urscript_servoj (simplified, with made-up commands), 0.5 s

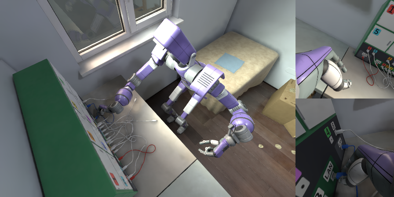R joints 83 19 -44 73 -11 -93 143, 715 -260 47, 74 -8 -66, -17 -98 -6, 4, tips 15 32 125, 16 57 127, 7 45 65, -10 42 57. L joints -4 36 66 126 95 -68 38, 359 402 163, 42 -73 -54, -86 -50 0, 12, tips 15 -27 124, 15 -66 126, 7 -43 74, -10 -40 66. Torso joints 344. Base. Camera 674 400 1006, -30 -45 -84, -76 64 -7
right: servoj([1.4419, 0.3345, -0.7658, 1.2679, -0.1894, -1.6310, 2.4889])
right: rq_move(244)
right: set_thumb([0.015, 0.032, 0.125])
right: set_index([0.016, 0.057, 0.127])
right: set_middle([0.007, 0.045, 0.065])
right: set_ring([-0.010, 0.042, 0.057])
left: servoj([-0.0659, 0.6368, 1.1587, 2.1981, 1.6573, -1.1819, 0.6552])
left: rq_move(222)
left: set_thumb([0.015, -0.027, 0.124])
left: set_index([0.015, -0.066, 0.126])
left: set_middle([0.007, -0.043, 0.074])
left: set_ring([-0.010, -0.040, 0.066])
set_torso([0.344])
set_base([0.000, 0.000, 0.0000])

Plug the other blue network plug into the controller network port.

right: servoj([1.4523, 0.3252, -0.7654, 1.2413, -0.1911, -1.6170, 2.4873])
right: rq_move(255)
right: set_thumb([0.016, 0.044, 0.121])
right: set_index([0.018, 0.045, 0.122])
right: set_middle([0.007, 0.045, 0.064])
left: servoj([-0.0656, 0.6376, 1.1575, 2.1976, 1.6566, -1.1814, 0.6557])
left: rq_move(221)
left: set_thumb([0.015, -0.027, 0.125])
left: set_middle([0.007, -0.044, 0.074])
set_base([0.000, 0.000, -0.0001])
